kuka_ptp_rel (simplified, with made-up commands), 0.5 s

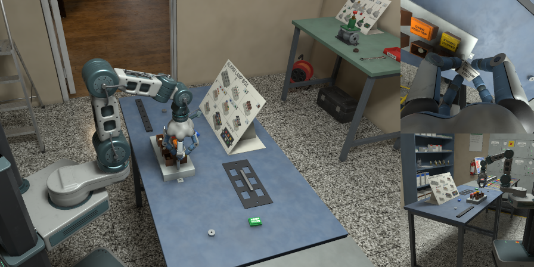R joints 22 1 -9 129 0 59 115, 457 -164 143, 1 0 -100, -74 -67 0, 40, tips 0 -29 157, 25 0 155, 0 30 157, -25 0 156. Torso joints 594. Base. Camera -321 -921 1045, 61 52 -60, 67 -75 3

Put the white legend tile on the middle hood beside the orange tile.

PTP_REL {A1 -11.23, A2 -3.42, A3 2.49, A4 2.92, A5 -0.31, A6 -5.18, A7 4.39}
GRIP(24.9)
SET_index({index_x 1.3, index_y -1.0, index_z 0.6})
SET_middle({middle_x -1.0, middle_y 0.0, middle_z 0.0})
